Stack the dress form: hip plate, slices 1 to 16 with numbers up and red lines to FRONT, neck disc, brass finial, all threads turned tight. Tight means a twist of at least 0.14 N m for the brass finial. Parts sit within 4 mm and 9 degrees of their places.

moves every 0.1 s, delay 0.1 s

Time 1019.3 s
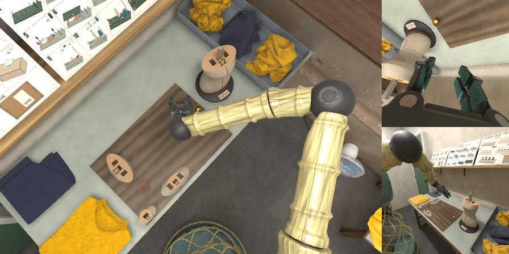C575 R475797352494574567400500491055e577692320

R455523464500516500500
R456522464500517500500
R456521464500517500500e432527500
R456522464500516500500e436531496
R457523464500516500500e436532491
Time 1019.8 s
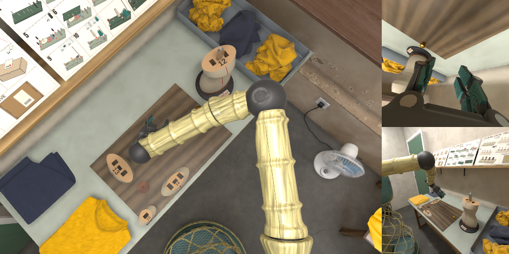C575 R448810330518574565404500526055e537705324

R456523464500516501500
R456522464500516501500
R456522464500516500500e443534480
R457523464500516500500e447537477
R457523464500514500500e444524472
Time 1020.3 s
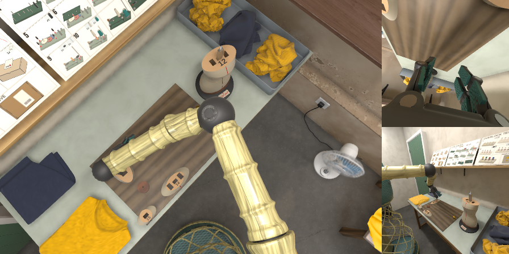C575 R424823311537574556416500555055e503723316

R457524465500512500500e443515468
R462526470500509501500e450511469
R473531478500505501500e461510473
R485528488
R494523495
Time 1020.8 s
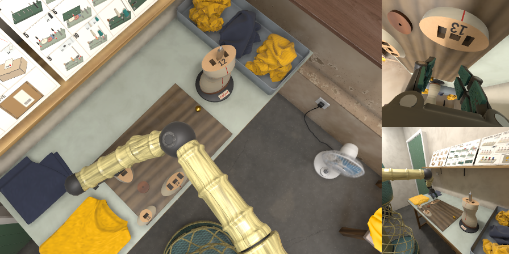C575 R404837294548574547430500571055e475733299

R499515499
R500506500
hold
hold
hold
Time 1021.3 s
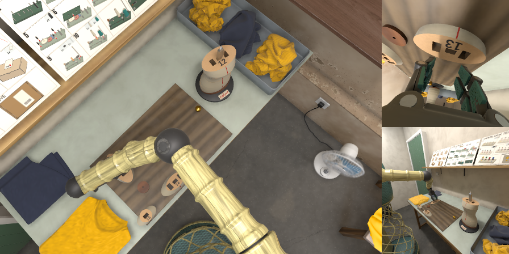C575 R402844292548574547430500571055e472737296

hold
R501507500
R501515500500501500500
R500518500
R500516501
